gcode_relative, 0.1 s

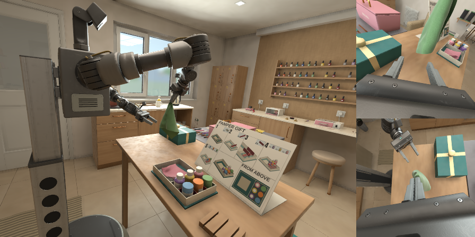R 521 -108 350, -9 57 -82, 99 17 1, 2. L 482 57 168, 52 -77 -37, -83 -56 0, 60. Base. Camera -50 -936 466, 59 78 -22, 80 -59 8

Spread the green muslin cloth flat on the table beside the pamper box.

T1 G91 G1 X-0.2 Y-0.5 Z-0.1 A0.0 B0.0 C1.3 S0.4
